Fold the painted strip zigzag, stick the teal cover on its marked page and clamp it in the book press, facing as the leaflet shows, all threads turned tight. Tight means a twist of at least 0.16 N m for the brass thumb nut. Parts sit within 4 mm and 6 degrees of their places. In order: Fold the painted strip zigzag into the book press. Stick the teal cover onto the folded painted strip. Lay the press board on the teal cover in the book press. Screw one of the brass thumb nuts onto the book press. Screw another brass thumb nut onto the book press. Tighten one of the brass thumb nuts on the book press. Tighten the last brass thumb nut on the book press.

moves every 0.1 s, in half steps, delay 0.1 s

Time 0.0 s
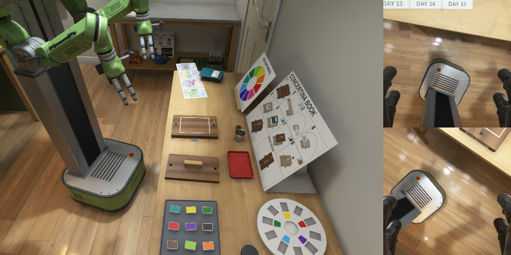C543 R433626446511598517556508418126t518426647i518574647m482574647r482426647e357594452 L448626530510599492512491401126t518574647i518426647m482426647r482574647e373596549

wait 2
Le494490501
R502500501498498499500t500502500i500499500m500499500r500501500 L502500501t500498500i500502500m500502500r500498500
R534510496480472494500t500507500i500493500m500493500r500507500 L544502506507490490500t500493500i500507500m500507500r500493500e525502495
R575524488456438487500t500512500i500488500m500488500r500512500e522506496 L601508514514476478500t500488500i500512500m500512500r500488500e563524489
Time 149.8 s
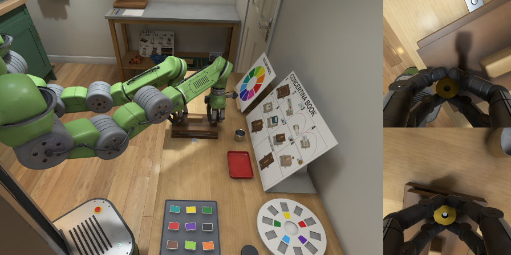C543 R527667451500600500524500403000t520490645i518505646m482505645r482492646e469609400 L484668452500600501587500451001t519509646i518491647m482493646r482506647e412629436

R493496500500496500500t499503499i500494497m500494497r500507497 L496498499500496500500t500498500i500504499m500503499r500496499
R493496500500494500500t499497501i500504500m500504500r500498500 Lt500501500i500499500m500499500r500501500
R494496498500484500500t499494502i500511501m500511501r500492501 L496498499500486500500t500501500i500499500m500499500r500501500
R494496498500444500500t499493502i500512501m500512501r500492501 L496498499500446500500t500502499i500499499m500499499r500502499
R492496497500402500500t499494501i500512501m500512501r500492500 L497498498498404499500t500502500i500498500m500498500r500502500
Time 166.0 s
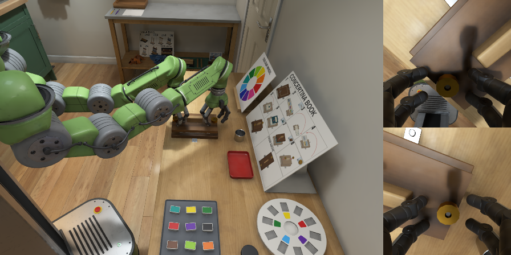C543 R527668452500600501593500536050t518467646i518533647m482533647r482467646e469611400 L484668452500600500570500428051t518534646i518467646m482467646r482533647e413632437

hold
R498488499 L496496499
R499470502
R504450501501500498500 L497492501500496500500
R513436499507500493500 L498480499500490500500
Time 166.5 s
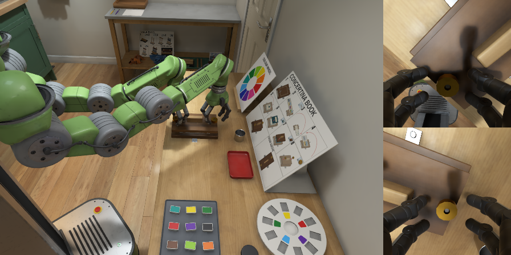C543 R528662452500600501593500536050t518467646i518533647m482533647r482467646e470607400 L484667453500600500571500429051t518534646i518467646m482467646r482533647e413632437

R531432489514500483500 L500466500500486500500
R552442472524500471500 L503456499500482500500
R570450460535500461500 L506450502501480496500
R577456453540500455500 L511446502503482485500
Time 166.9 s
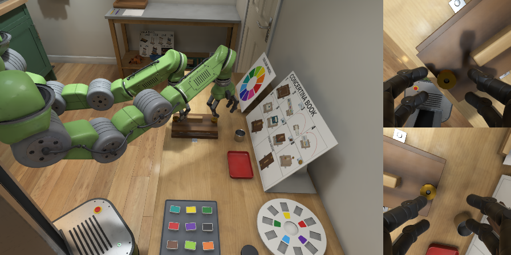C543 R539650448518597518591477533050t518467646i518533647m482533647r482467646e469614392 L485659453501600501579499438051t518534646i518467646m482467646r482533647e414625437

R580456452541500453500 L515446503506486470500
R580456455542500451500 L519448503508492452500
R569462462536500457500e500572450 L518456505509498451500e486544500
R537478477519500474500 L509476504507500468500
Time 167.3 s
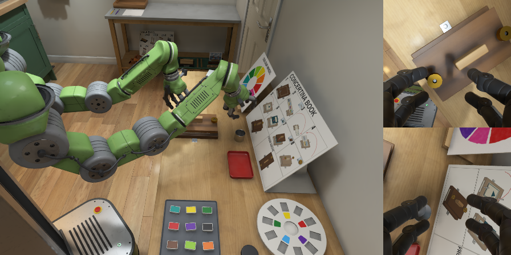C543 R556641440547577543578441522051t518467646i518533647m482533647r482467646e468630380 L490649454528596506580480443051t518534646i518467646m482467646r482533647e410632436

hold
L497498501499500497500
L497500501
hold
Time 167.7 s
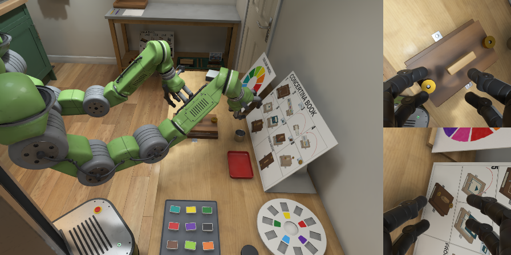C543 R558640439550575545576438520051t518467646i518533647m482533647r482467646e468632379 L491648454534594507579476443051t518534646i518467646m482467646r482533647e408634436

hold
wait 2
R497496501
hold
hold
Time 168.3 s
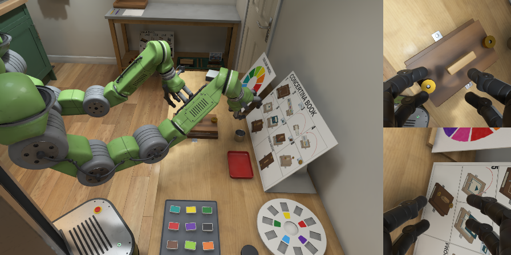C543 R558640439550575545576438520051t518467646i518533647m482533647r482467646e468632379 L491648454534594507579476443051t518534646i518467646m482467646r482533647e408634436

hold
hold
hold
hold
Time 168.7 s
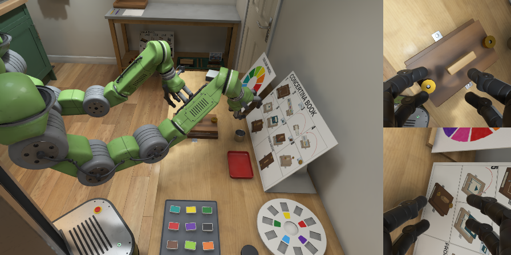C543 R558640439550575545576438520051t518467646i518533647m482533647r482467646e468632379 L491648454534594507579476443051t518534646i518467646m482467646r482533647e408634436

hold
hold
hold
hold
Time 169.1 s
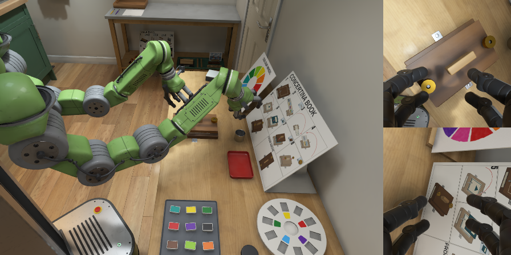C543 R558640439550575545576438520051t518467646i518533647m482533647r482467646e468632379 L491648454534594507579476443051t518534646i518467646m482467646r482533647e408634436

done
